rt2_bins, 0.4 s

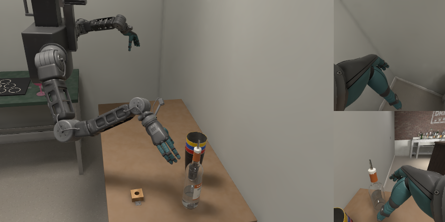R 570 -637 261, 61 -7 -79, 2 -99 11, 96, tips 15 -12 123, 21 104 125, 4 106 126, -13 107 122. L 439 451 335, 13 -5 -99, -55 -84 -3, 96, tips 15 12 123, 21 -106 124, 4 -106 125, -13 -107 122. Base. Camera 387 -1527 956, 14 86 -50, 99 -13 6

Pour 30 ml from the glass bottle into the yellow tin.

0 131 106 73 146 77 105 0 128 128 128 128 128 128 128 128 128 128 128 128 128 128 128 128 128 128 0 128 128 128 128 128 128 128 128 128 128 128 128 128 128 128
